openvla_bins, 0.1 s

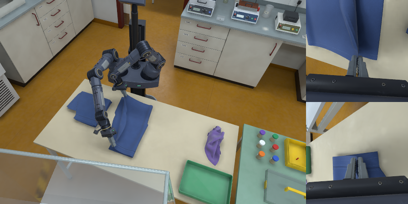R -276 299 1499, 34 92 19, -77 15 62, 5. L -230 -60 1771, 30 70 65, -89 -4 45, 3. Base. Camera 1410, 5 -63 -77

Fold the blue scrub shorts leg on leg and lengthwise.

128 128 128 128 128 128 16 127 129 130 128 128 128 0 128 128 128
